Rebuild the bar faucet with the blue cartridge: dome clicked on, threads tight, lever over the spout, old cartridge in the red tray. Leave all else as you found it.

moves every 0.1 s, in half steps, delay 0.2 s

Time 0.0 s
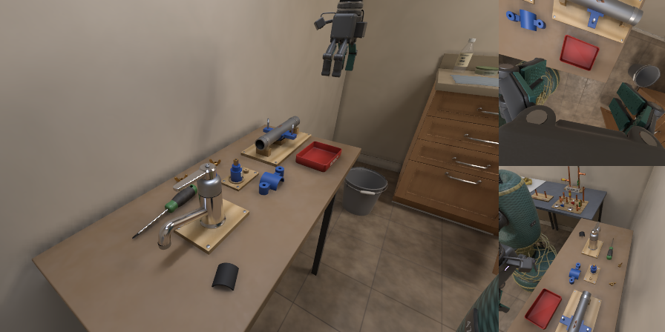C531 R564532438499600499557501582112e576440323

hold
R499500498
R496504498
R490508497499502498500e502500506
R482512496498504497500e504498512
R474518494495504496500e503500515
R467524492494504495500e504500519
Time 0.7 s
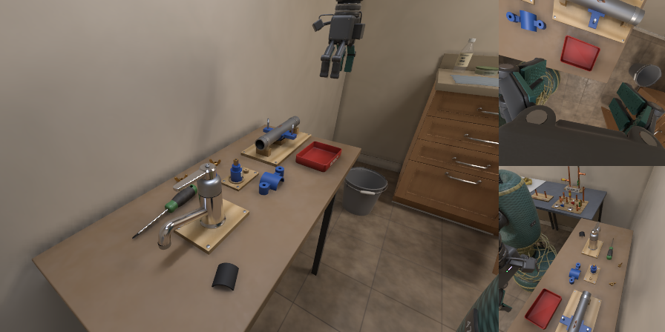C531 R561535437501600498559501581112e576440324

R460528489494506495500e507500520
R455528485494508495500e508498521
R449532480495508493500e509498526
R442534477495508493500e511498529
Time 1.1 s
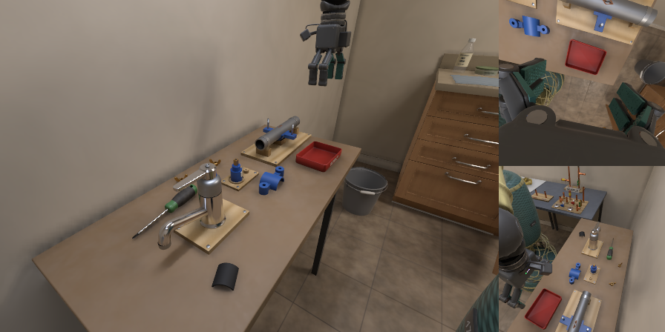C531 R553540435505600493562502578112e577440328

R436534472495508493500e513498532
R431532468495510493500e513498535
R426532462497510492500e515500538
R423530457498510494500e516500540
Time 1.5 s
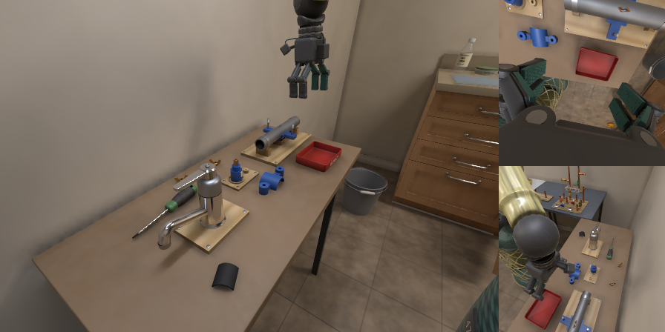C531 R539548429511599489568501574112e579440335

R417524453499510496500e517500542
R416520447500510497500e519502543
R415520440500510497500e518504546
R416516435500510497500e518506549
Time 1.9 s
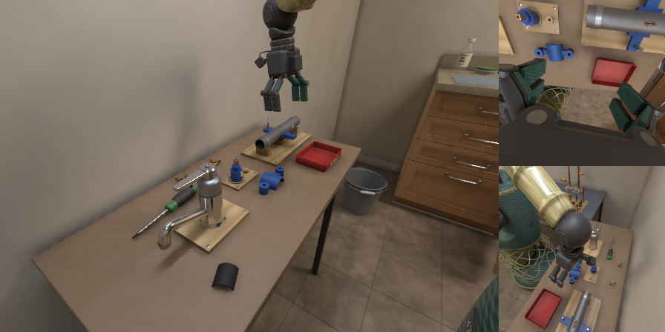C531 R521553418515598488573497568112e582440343

R423516430502508499500e518508553
R429516425502506499500e516510557
R435514423500504497500e511514561
R441514424500502497500e508520563
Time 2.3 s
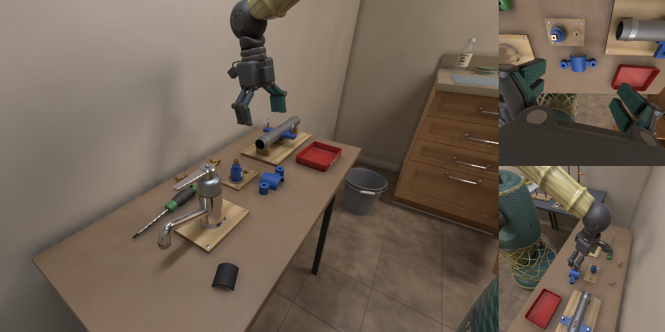C531 R503557401518598489577493563112e584442354

R448510427502502499500e511522563
R453502428504502502500e511522563
R456494431503502505500e511522561
R457488437503502505500e509524557
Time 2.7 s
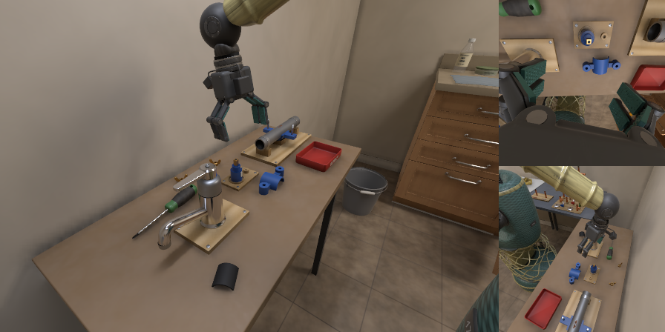C531 R492559387519598491578491562112e586446367

R461482442503504508500e511526556
R466478448504504509500e511526553
R471474452505504511500e511526549
R473476455503504510500e508524546
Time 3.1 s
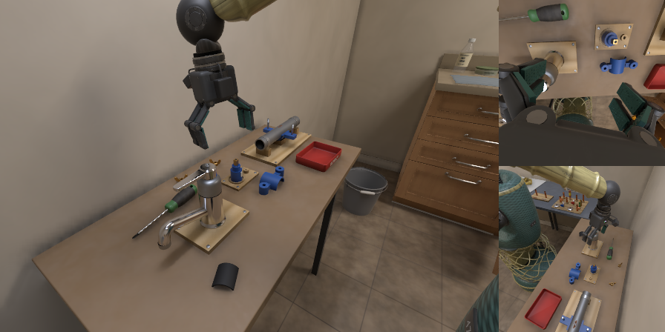C531 R484555374514599495580492560112e587452378

R476478460503504510500e504524544
R480482468504504509500e504526539
R485486472503504508500e502524533
R488488477500504507500e502522530
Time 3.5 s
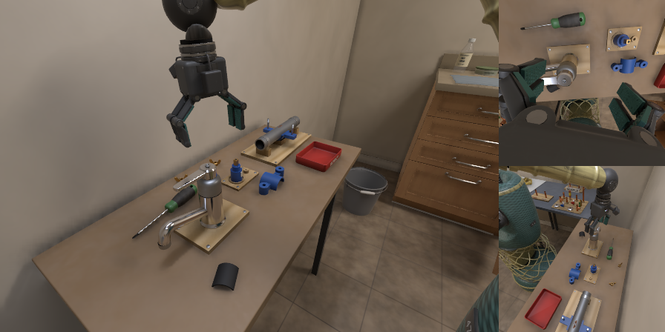C531 R478549365505600499583496556112e588457387

R490488480502502506500e501518526
R494490485502502506500e501516522
R495494489501502504500e500512517
R495496493e498508511
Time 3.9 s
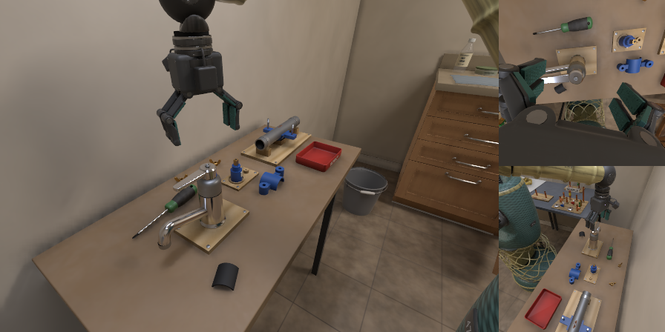C531 R476547361501600500584499555112e588461392

R497496495e499506506
hold
hold
hold
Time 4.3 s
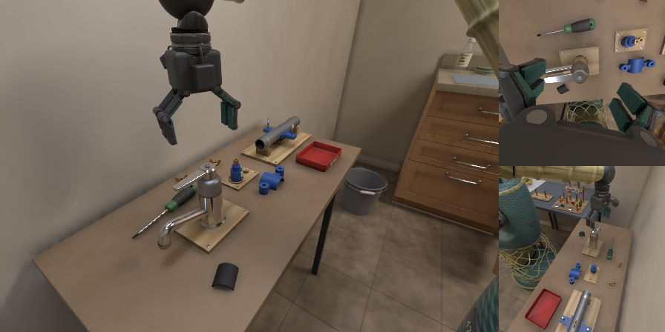C531 R476546360500600500584500554112e588462394

R505508497501540502460
R510516493501582502460e507462455
R511518492501598502460e508458445
R511520495498602501460e505456438
R512520496498604501460e502456430
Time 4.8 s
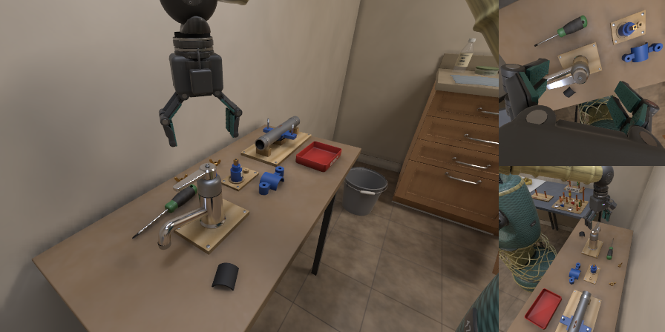C531 R477549359500600500599500517083e589456386

R513518493500604500462e500456424
R510520493501602502500e495460417
R508522497501600502500e489464417
R504520499500586500500e486474426
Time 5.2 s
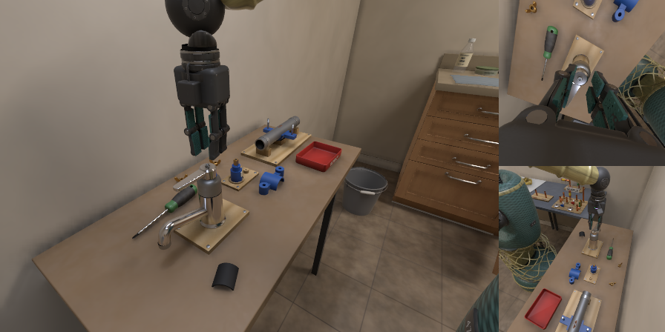C531 R480553358500600500581500442019e589446369

R502520499500568500500e485484442
R500516500500538500500
R500510500
R502508499
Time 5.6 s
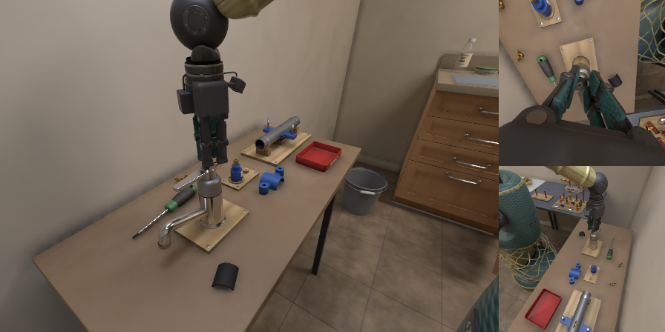C531 R480558358500600500534500406019e586443357

R502508499
hold
R500504500500500500500
hold
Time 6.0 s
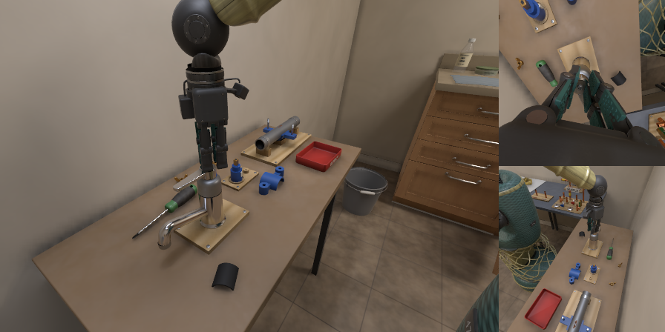C531 R480560357500600500533500406019e585443357

hold
R499504498500500500481
hold
hold
hold
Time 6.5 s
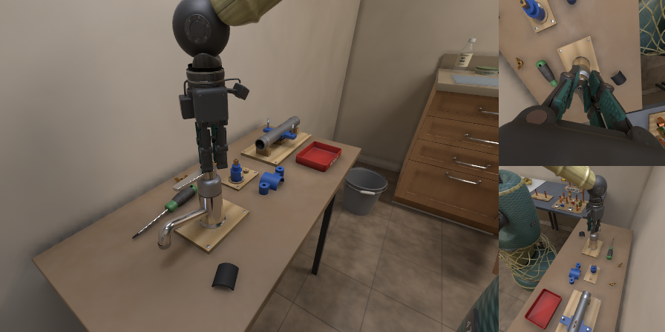C531 R480560358500600499533500406010e585443357

hold
hold
R498502501502474499500
R495502503502428499500e504522564
R492500506499398498500
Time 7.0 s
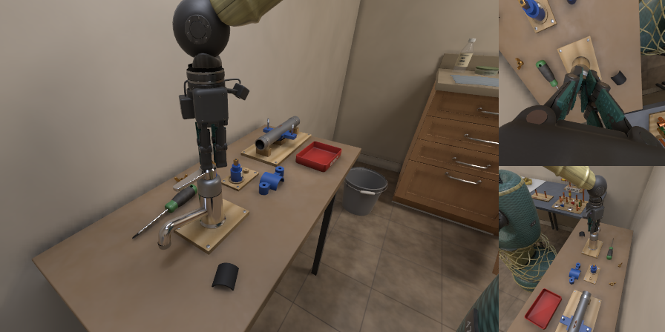C531 R480560358500600500540500408009e585443358

R491502504499388498500e506546604
R490502503500388500500e503552601
R490502500497388500500e499554592
R489502498497386500500e495556582
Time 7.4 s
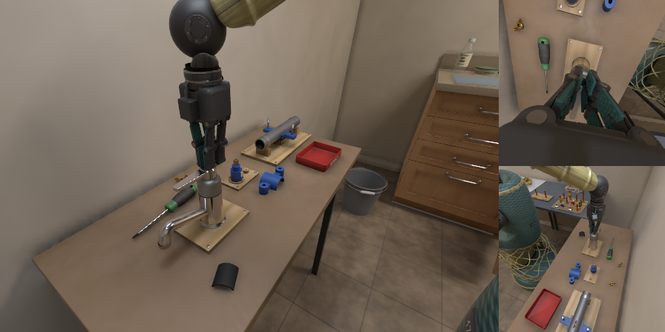C531 R479560359500600501589500455009e586452378

R489502495499386498500e493558576
R490502493499388498500e490560569
R490502490499388498500e488558563
R492502489499386498500e487556558
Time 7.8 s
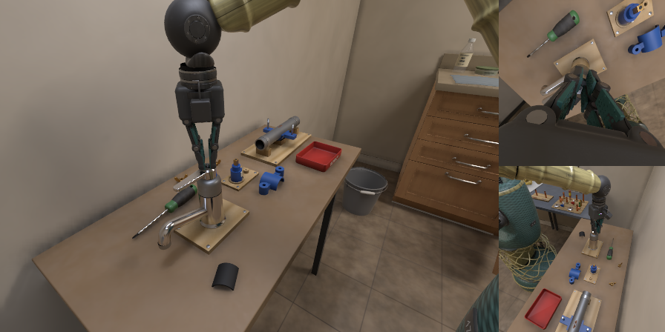C531 R477559359500600501593499537009e585464393

R495502486497388500500e488554553
R498502487497388500500e489554547
R500502486499388498500e489554543
R502502486499388498500e487554541
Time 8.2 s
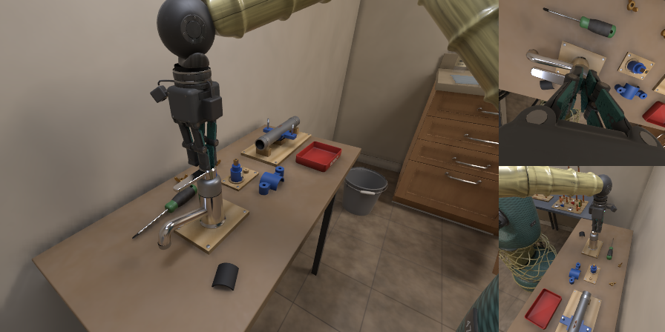C531 R475559358500600501524499597009e582475404

R503502488499388498500e491552539
R506502488499388498500e491550536
R507502490499386498500e492550533
R509502491498388497500e492548530
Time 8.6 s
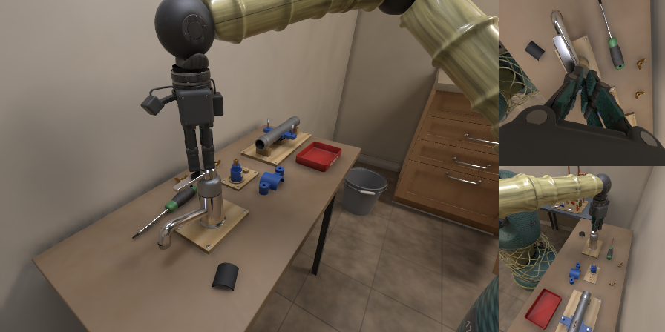C531 R475559355500600501443499582009e580485412

R510502493498392497500e495546528
R509502496499392498500e497544527
R510502497499392498500e497544527
R509502499499394498500e496544525
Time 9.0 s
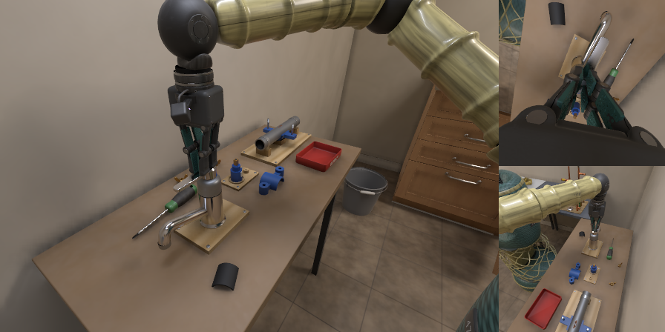C531 R477559354500600501403500524009e579494417

R508502501499394498500e496544522
R507502503499392498500
R505502504499392498500e497542520
R503502505500402500500
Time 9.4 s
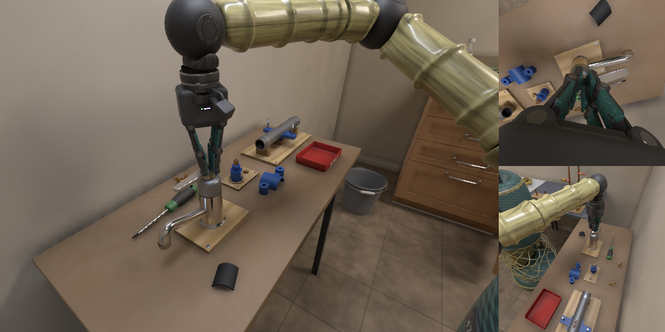C531 R480559355500600500421500439009e579502422

R501502502500440500500
hold
hold
R499500498500500500500
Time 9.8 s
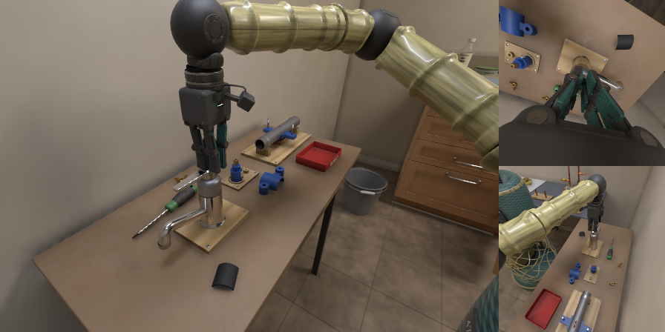C531 R481559356500600500456500410009e579507424

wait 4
R499500498500500500500
hold
hold
hold
R500500500500500500510
hold
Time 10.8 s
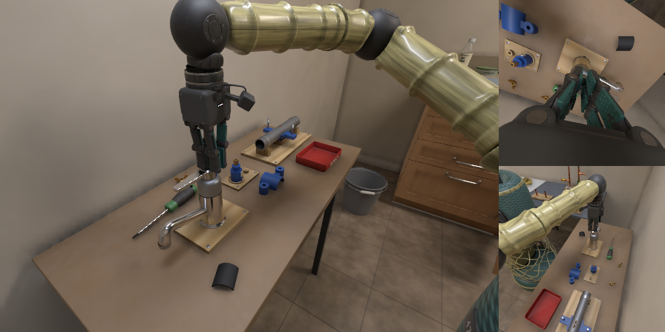C531 R481559356500600501456500410009e579507424

hold
hold
R499500498500510500500
R497500495498550501500
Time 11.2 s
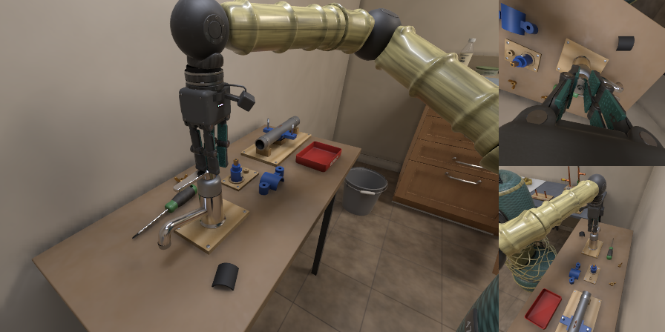C531 R481559356500600501455500410019e579507424

R494500492498588501500e502470486
R493500493500604500500e500468483
R491500494500606500500e500464480
R490500497498606501500e502462479
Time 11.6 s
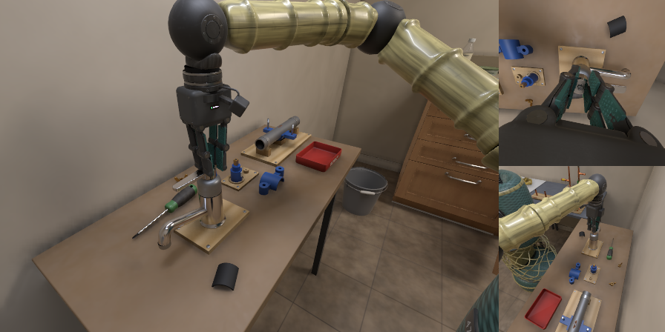C531 R479559355500600500415500448019e579501421

R489500498500606503500e502462479
R490500500501606502500e503460476
R491500501500608500500e504458475
R491500504498610501500e506458474
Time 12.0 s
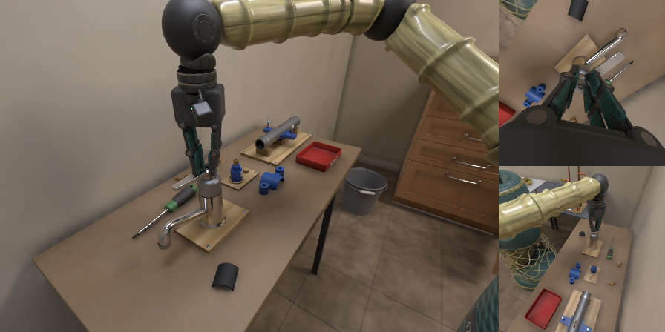C531 R477559354500600500403500526019e579492416

R490500507500612503500e506456471
R493500507501612502500e508456470
R496500508500610500500e507456468
R497500510500610500500e508454467
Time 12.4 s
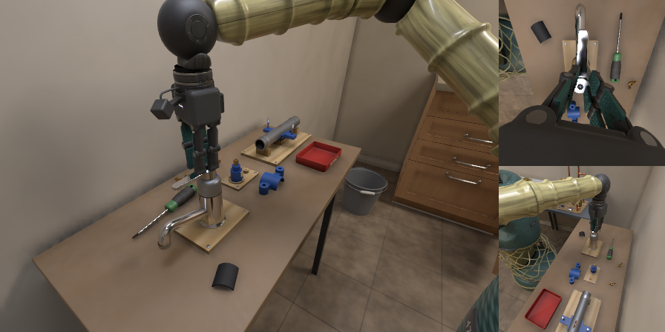C531 R475559356500600500465500594019e581483410

R499500508500610503500e510452463
R501500509500610503500
R504500509500612500500e511450457
R506500508500612500500e510452456
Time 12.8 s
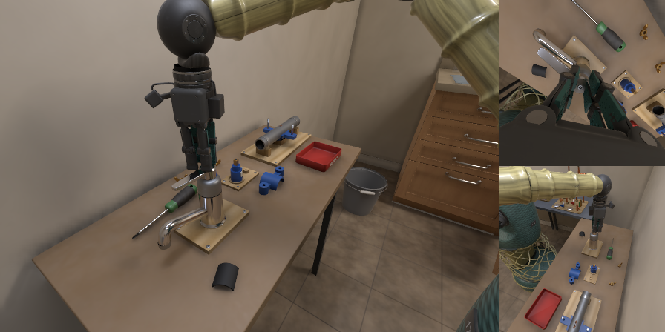C531 R475559358500600500537500593019e583472402

R507500507500610500500e513450449
R509500506501610502500e511448443
R510500503501610502500e509446437
R510500500501610502500e508448428
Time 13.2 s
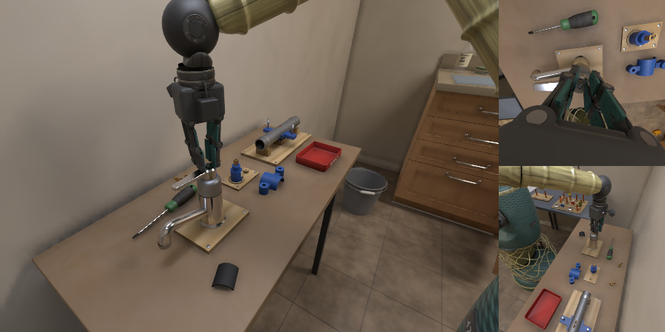C531 R477559359500600500594500534019e585461391

R509500499500612500500e505450420
R509500496498610501500e501450416
R507500493501610502500e498452411
R509500491501610502500e493458404
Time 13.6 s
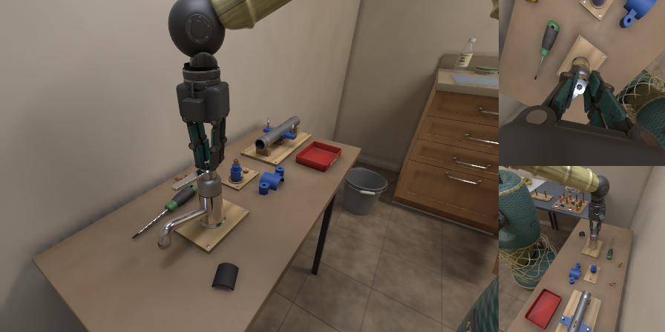C531 R479559359500600499588500452019e587450374

R506500491500604500500e492464403
R503500493500568500500e492478434
R500500497500526500500
hold
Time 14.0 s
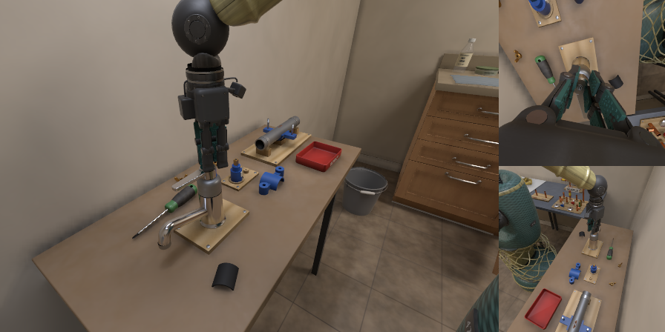C531 R480560357500600500533500406019e585443356

hold
hold
R500500500500498500481
hold
